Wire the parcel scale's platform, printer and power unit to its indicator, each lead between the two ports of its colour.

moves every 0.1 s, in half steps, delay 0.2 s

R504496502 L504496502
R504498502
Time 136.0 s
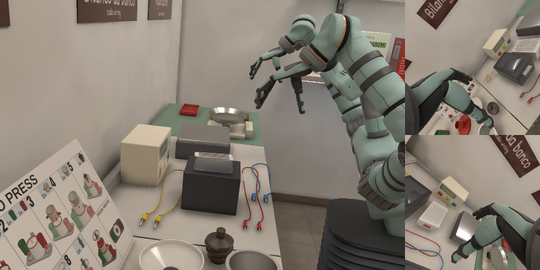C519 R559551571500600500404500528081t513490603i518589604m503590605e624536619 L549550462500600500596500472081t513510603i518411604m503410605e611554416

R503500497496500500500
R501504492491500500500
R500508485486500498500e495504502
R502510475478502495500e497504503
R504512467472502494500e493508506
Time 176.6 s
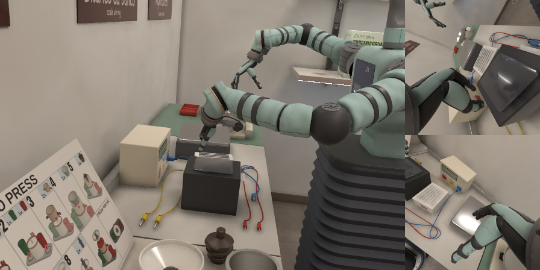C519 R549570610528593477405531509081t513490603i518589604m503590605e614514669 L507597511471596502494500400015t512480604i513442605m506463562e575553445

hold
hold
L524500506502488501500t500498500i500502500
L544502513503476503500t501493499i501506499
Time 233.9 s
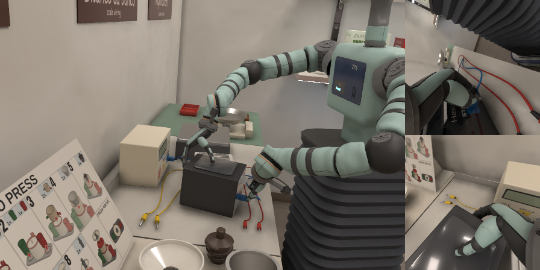C519 R506614518528573438410542509073t513497604i518582605m504583605e550552606 L546634507464593510474500404000t514467604i514454604m506462553e606565438

R511502496i498488502m499479499 L503494503t500493497i500506497m500500502
R506486496t500497500 L507494503t500507500i499493500m500500505
R504454495499500497500i499490502 Lt500512500i499487501m500501505
R509432510500498500500i499493502m501484499 L505490502t500513501i499486502
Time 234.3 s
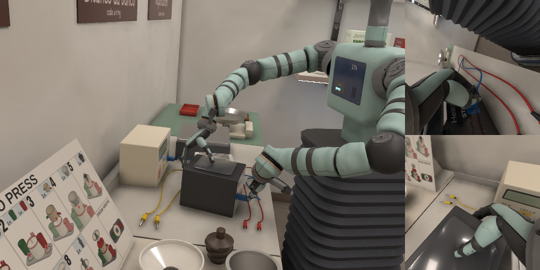C519 R505614518529573438410543508073t513495604i517580606m503581606e550552606 L547634507463593510474500403000t513468604i514454604m506462554e606565438

R514428532504496502500i500498501m501488499 L508482501500500500500t499510501i499488502m500500502
R521440555507492503500i501500500m501491499 L514470502t500504500i500496500m500500502
R526460579510488502500i501508498m500503500 L521460498t500501500i500501500m500500504
R526472590512486503500i501511497m500515500 L519448497t500499500
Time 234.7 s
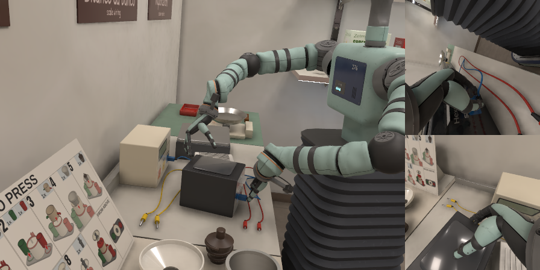C519 R507601522530575440409542507064t513494604i516574608m503568605e548545610 L548632507463593510474500403016t513480604i513440606m506463558e607564437

R524478594514486504500m500517500e507466578 L514432498
R525478596514484504500i501508498e512464577 L512420499
R528476595514484504500 L507416499
R529478594514486502500 L504418502
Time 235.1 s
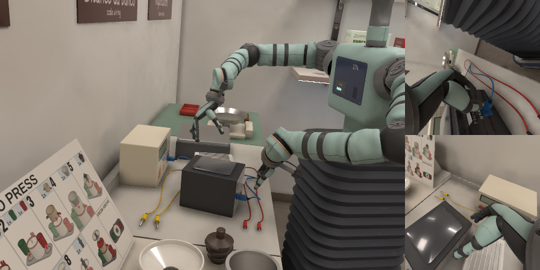C519 R512596541532581450408538502074t513494604i517580607m503581605e549538628 L552619506463592509474500403015t513480604i513442606m506463562e609556432

R528476595514486502500m500501500 L501426503
R528476595514486504500 L502440501
R527478593514486504500 L502450501
R528478591514486504500 L502466501
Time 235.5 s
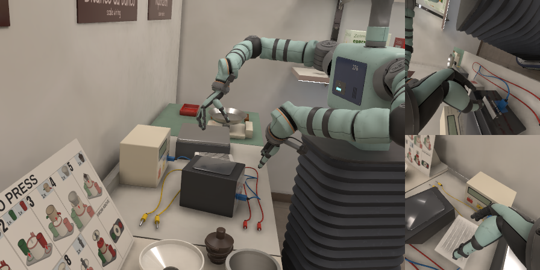C519 R518592562534586462407535495076t513494604i518581607m503584605e554531645 L552602506463593509474500403015t513480604i513442606m506463562e609546429

R528478591514486504500 L501484503
R526480586514486502500
R521480575512488503500
R520482564510490502500 L503498499
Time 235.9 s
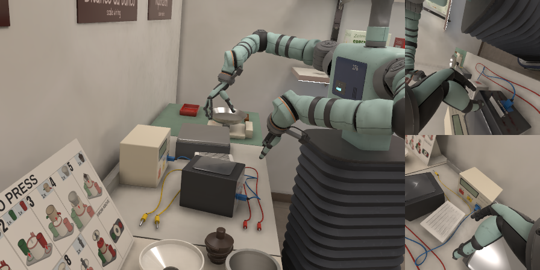C519 R524588582534590474406533489076t513494604i518581607m503584605e563525660 L552596506463593510474500403015t513480604i513442606m506463562e609542428

R517486551508492501500
R511490533506494501500
hold
hold
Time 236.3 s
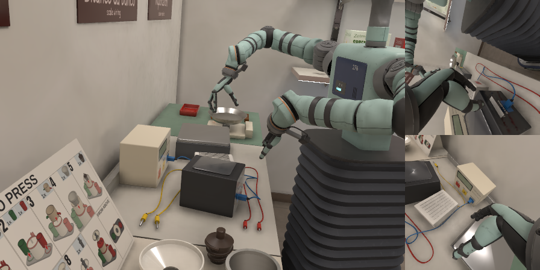C519 R528585595534592483406532485076t513494604i518581607m503584605e572521668 L552596506463593510474500403015t513480604i513442606m506463562e609542428

hold
hold
hold
R503498499 L503498499
hold
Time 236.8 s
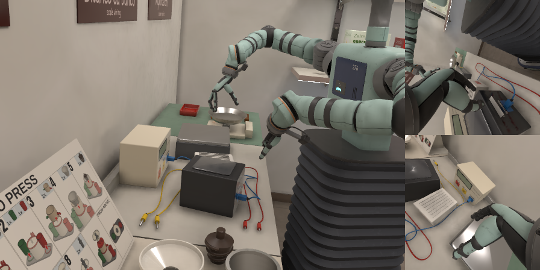C519 R528585596534593484407532484076t513494604i518581607m503584605e573520669 L552597506463593510474500403015t513480604i513442606m506463562e609542428

hold
hold
B501500496
B505500484
B509499469
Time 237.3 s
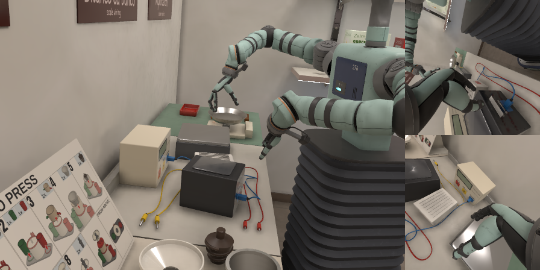C519 R528585596534593484407532484076t513494604i518581607m503584605e573520669 L552597506463593510474500403015t513480604i513442606m506463562e609542428

B513499455
B516499443
B519499436
L502496501 B520498433
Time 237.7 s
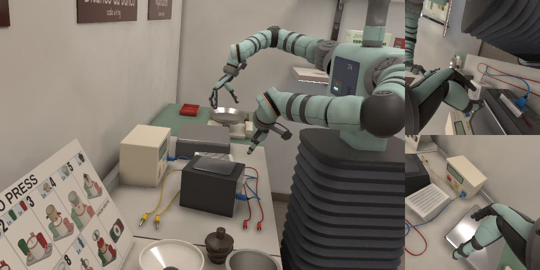C519 R528585608532593480405532495076t513494604i518581607m503584605e579520674 L543597516465593514463500407015t513480604i513442606m506463562e594542432

B518498435
B516498442
B514499452
B510500465
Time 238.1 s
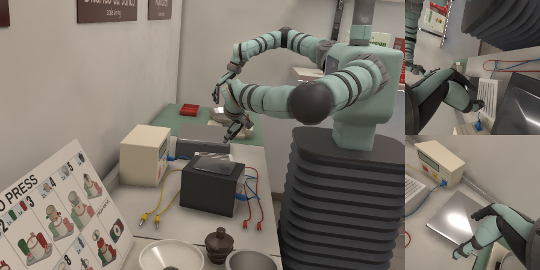C519 R532585630528592474406532514076t513494604i518581607m503584605e596520685 L527597537468593520445500416015t513480604i513442606m506463562e562542444

B505500481
hold
hold
hold
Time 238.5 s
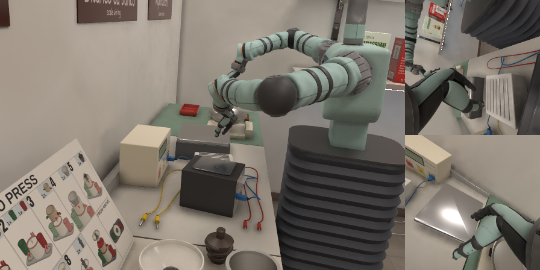C519 R536585640525592472408532522076t513494604i518581607m503584605e606520689 L523597547470593523438500421015t513480604i513442606m506463562e545542453

hold
hold
L480496480495492496500t500497500i500503500
L461494459489486491500t501490498i501511497m500500499
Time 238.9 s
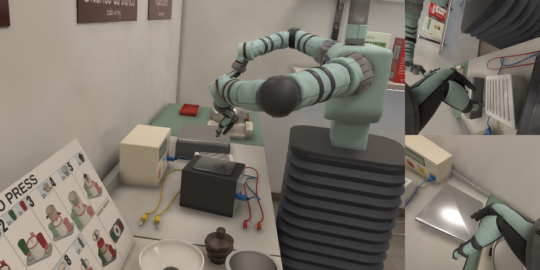C519 R536585639525593472408532522076t513494604i518581607m503584605e606520689 L523597547470593523438500421015t513480604i513442606m506463562e546542453

L452492446486482487500t500498500i500502500m499500500
L444492438485478485500t500490497i501511497m500500499
L441492435483476484500t499503501i499496501m500500501
L439492436481476483500
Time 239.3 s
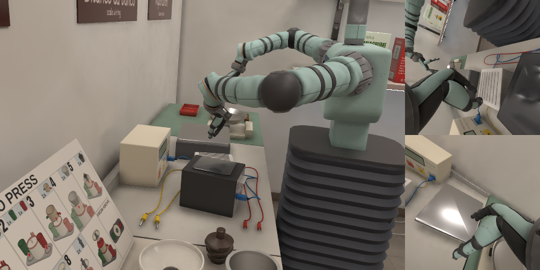C519 R536585639525593472408532522076t513494604i518581607m503584605e606520689 L514596537476596512448498415007t513474604i513448605m505463562e546539452

L437492435480478485500
L439494436482478486500
L446502443482476486500
L455516454480476485500
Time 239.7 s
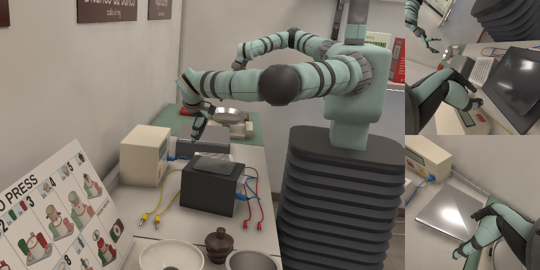C519 R536585639525593472408532522076t513494604i518581607m503584605e606520689 L500595522488599496463492408010t512476604i513445605m506463563e545536453

L471546472480476485500
L489574491480476485500e475526537
L497582501482478486500
L501576503484480486500
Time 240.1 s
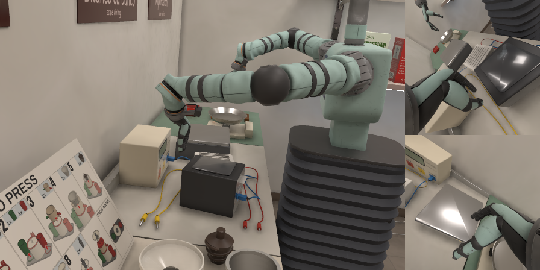C519 R536585639525593472408532522076t513494604i518581607m503584605e606520689 L492603513503598481479482404010t512477605i513445605m506463563e541537458

L502566501489486491500
L504556502
L510542498
L518526495499500502500
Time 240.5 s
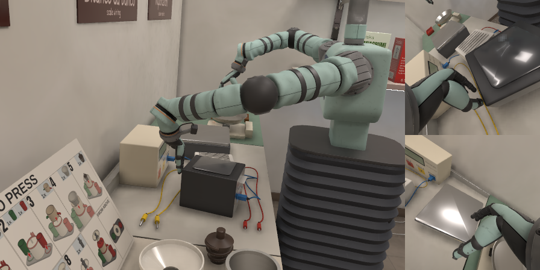C519 R536585639525593472408532522076t513494604i518581607m503584605e606520689 L492619513515595473489474404010t512477605i513445605m506463563e537545466

L522510494
L527502492
L530500491t505501500
L535502489t508501501
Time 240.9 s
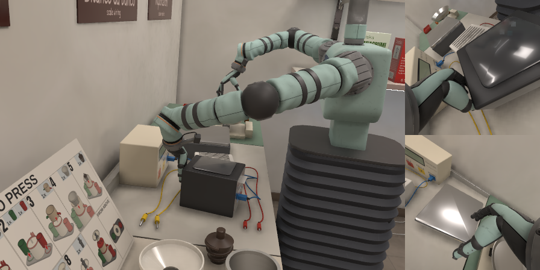C519 R536585639525592472408532522076t513494604i518581607m503584605e606520689 L495624512514595472489474404010t507476604i513445605m506463563e538548465

L540502489t510501501
L544502489t511501501
L546500490t512500500
L543500493t512500500
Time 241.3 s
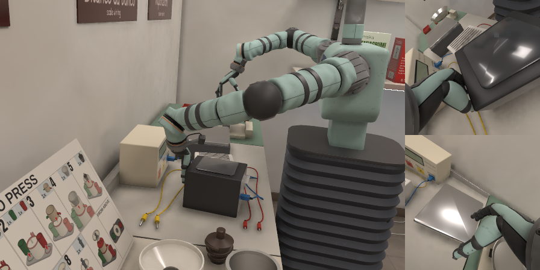C519 R535585640526592472408532522076t513494604i518581607m503584605e606520689 L498624511514595473489474404011t507477604i512445605m506463563e540547461

L530500496t512499500
L517500501t512498500
L501498507i501498500
L486492511t511497500i500497501
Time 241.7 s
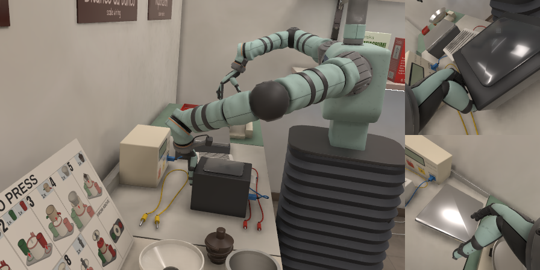C519 R536585639525593472408532522076t513494604i518581607m503584605e607520689 L502625509514595473489474404012t510479604i513446605m506463563e543546458

L485468509t509495500e487486514
L491444505t505495500i499500500e493466501
L499428502t499498500i500501500
L500420500t494500500
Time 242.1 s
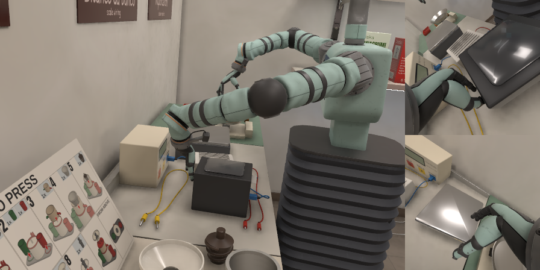C519 R536585639525593472408532522076t513494604i518581607m503584605e606520689 L500620511514595473489474404011t521477605i513443606m506463563e541545460

L501422498t492502500
L503432499
L502444501t496501500
L502456501
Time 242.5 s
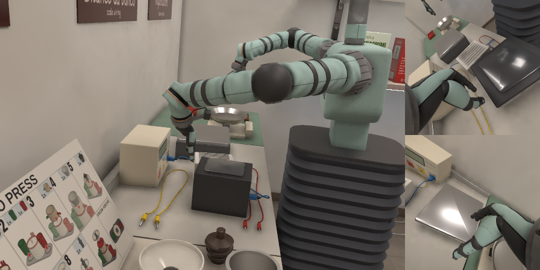C519 R536585639525593472408532522076t513494604i518581607m503584605e606520689 L499604511514595473489474404010t515476605i513444606m506463563e542536457

L502476501
hold
L501496498
hold
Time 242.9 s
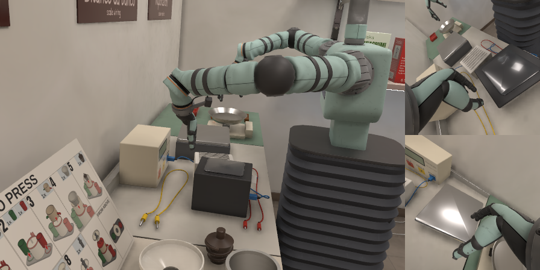C519 R536585639525593472408532522076t513494604i518581607m503584605e606520689 L499597511514595472489474404011t513477605i513444606m506463563e542531456

L503498499500498500500t500501500i500499500
L498506495500488504500
L492514488499478508500
L490518483497472512500
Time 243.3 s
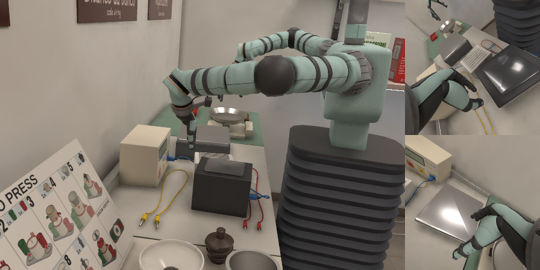C519 R536585639525593472408532522076t513494604i518581607m503584605e606520689 L499597511515595473491474404011t513477605i513444606m506463563e542531456

L489520480498468514500
L487520481499466513500
L487522481499466513500
L487522479498466514500
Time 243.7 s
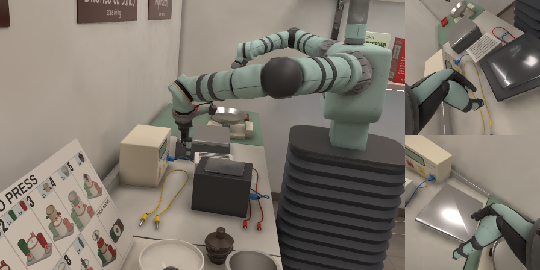C519 R536585639525593472408532522076t513494604i518581607m503584605e606520689 L496602507512596474515473405012t513478605i513444606m506463563e546532452

L489522480496466514500
L488522482496466514500
L488522482498466514500e504496495
L487522481498466514500
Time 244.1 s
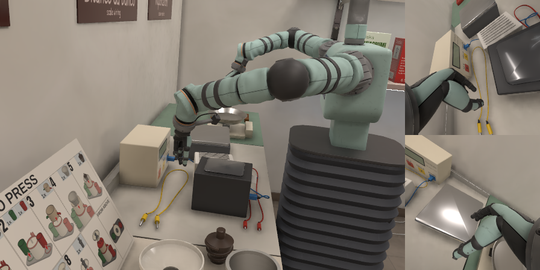C519 R536585639525593472408532522076t513494604i518581607m503584605e606520689 L493608502509596475542473413012t513478605i513444606m506463563e549532449

L487522481498466514500
L488522482496464514500
L487520481496464514500
L487522481498466514500
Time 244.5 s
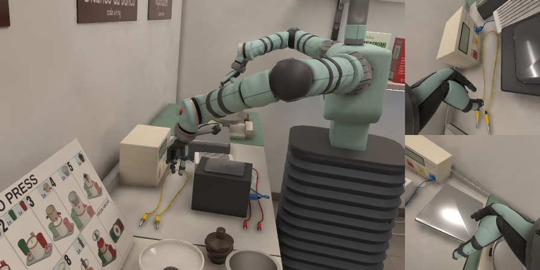C519 R536585639525593472408532522076t513494604i518581607m503584605e606520689 L489614498506597476566478429012t513478605i513444606m506463563e550532448

L489522480498466514500
L488522482498466514500
L487522481498466514500
L487522481496466514500
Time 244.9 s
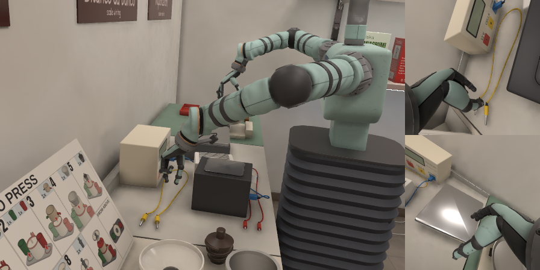C519 R536585639525593472408532522076t513494604i518581607m503584605e606520689 L486619494503597475585485449012t513478605i513443606m506463563e550535448

L487522481497464512500
L487522481498464514500
L488522482498466514500
L488520482496466514500
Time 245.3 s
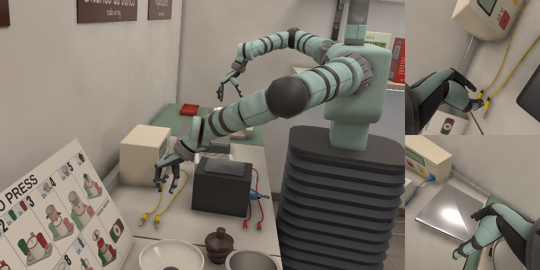C519 R536585639525593472408532522076t513494604i518581607m503584605e606520689 L482625489500596474596493475012t513478605i513443606m506463563e550541449

L488522482496466514500
L488520484497470512500
L490516487498474510500
L494512489498478510500
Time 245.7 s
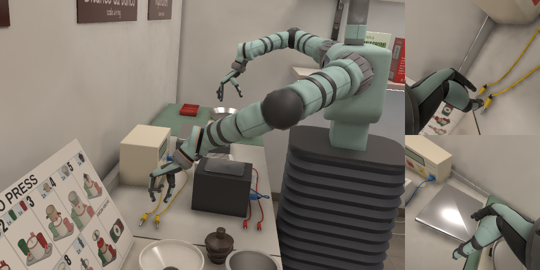C519 R536585639525593472408532522076t513494604i518581607m503584605e606520689 L479630485498596471600502500012t513478605i513443606m506463563e549549452

L495508491499482508500
hold
L501500498
hold
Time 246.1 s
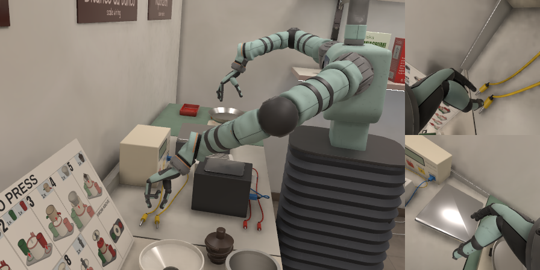C519 R536585639525593472408532522076t513494604i518581607m503584605e606520689 L477633483497595470598508516012t513478605i513443606m506463563e548554454

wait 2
Lt500501500i500498500
Lt500508501i499490501
Lt500519501i499479501
Lt500528500i500472499
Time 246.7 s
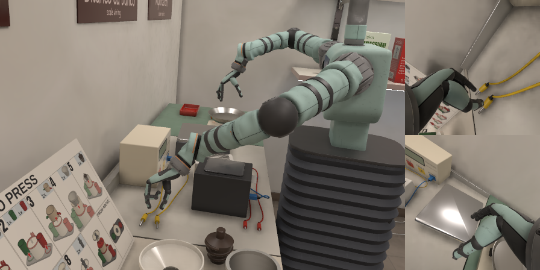C519 R536585639525593472408532522076t513494604i518581607m503584605e606520689 L477634483497595470598508516013t513478605i513443606m506463563e548554455

Lt500526498i500477497
Li501486497
hold
hold
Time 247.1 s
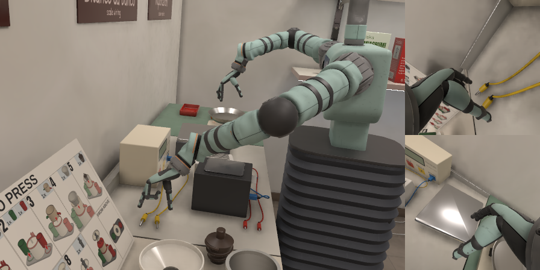C519 R536585639525593472408532522076t513494604i518581607m503584605e606520689 L477634483497595470598508516055t513506605i512414605m506463563e548554455

hold
L503498499t500495501i500505501
L502500496499500497500t501491499i500510498
L502502496500502496500t500488494i500511496
L502502496502502496500t500487488i500512488
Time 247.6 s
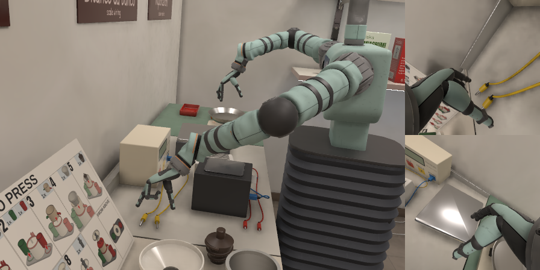C519 R536585639525593472408532522076t513494604i518581607m503584605e606520689 L477634483497595470598508516059t513509604i513412604m506463563e548554455

L502500495502502496500t500489487i500511488
L502500495502502496500t500488491i500511491
L502502496499502497500t501489496i501511497
L503502497499502497500t501490498i501510499
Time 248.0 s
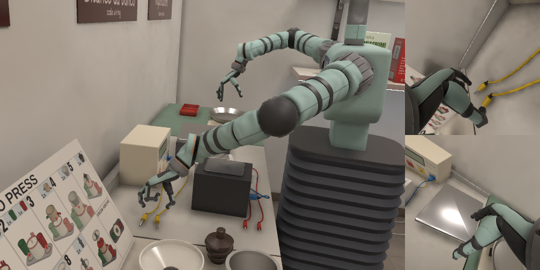C519 R536585639525593472408532522076t513494604i518581607m503584605e606520689 L477635482499596470599505514035t513493595i513429595m506463563e548554455

L503500497502502496500t501495499i501505500
L503500497i501505500
L502500496501500498500i500503500
L502500496499502497500
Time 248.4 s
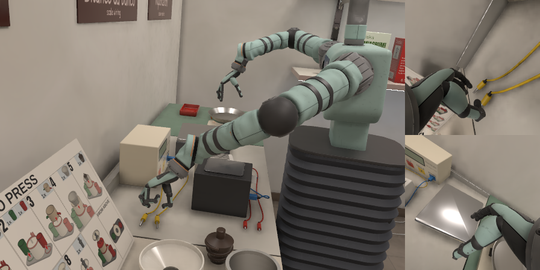C519 R536585639525593472408532522076t513494604i518581607m503584605e606520689 L477636481501596471599502513018t514482590i514440591m506463563e548554455

L503500499499502497500t500497500
L503500499501500498500t500498500
Lt500494499i501507498m500500499
Lt500499500i500501500m500501500
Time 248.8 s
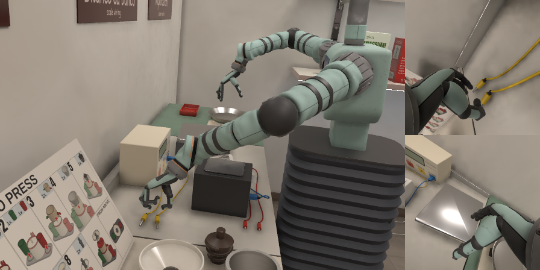C519 R536585639525593472408532522076t513494604i518581607m503584605e606520689 L477636481503595470599501512016t514481590i514443591m506463563e548554455

Lt500495499i501505498m500500499
Lt500500501i499497501m499500500
hold
Lt500502501m500500501
hold
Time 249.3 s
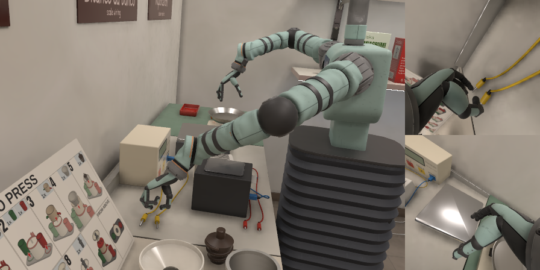C519 R536585639525593472408532522076t513494604i518581607m503584605e606520689 L478637480503596471599500512009t514476590i515447590m505463562e548554455

Li500499500
L503498499
L506510501501498498500e494502508
L508524501500496496500
L506526501
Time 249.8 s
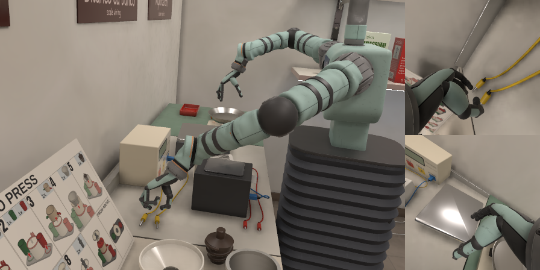C519 R536585639525593472408532522076t513494604i518581607m503584605e606520689 L478637480503596471599500512012t514478591i514443592m505463563e548554455

L506526501
L504520500
L504514502
L502508501
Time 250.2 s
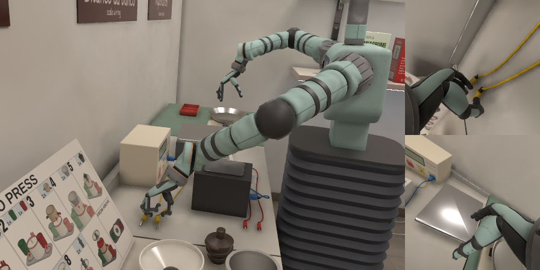C519 R536585639525593472408532522076t513494604i518581607m503584605e606520689 L479643480506595471599498514012t514478591i514443592m505463563e547557457

hold
hold
hold
Lt500499500
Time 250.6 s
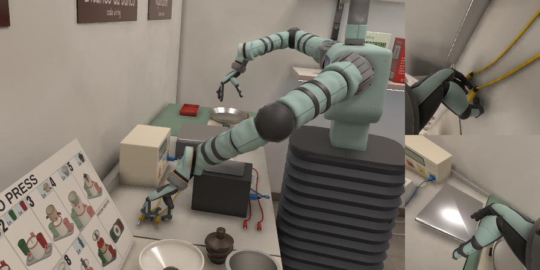C519 R536585639525593472408532522076t513494604i518581607m503584605e606520689 L479645481506595471599498514012t514478591i514443591m505463563e547559458

Lt500495500i500505500
hold
hold
Li500505500
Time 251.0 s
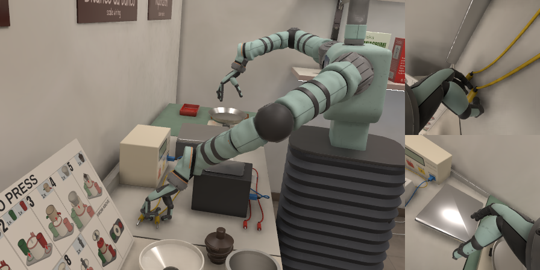C519 R536585639525593472408532522076t513494604i518581607m503584605e606520689 L479645481506595471599498514011t514477591i514444592m505463563e547559458

Lt500499500i500505500
Lt500499500i500503500
Lt500500499i500501499m500500499
Lt501497497i501504497m500500497
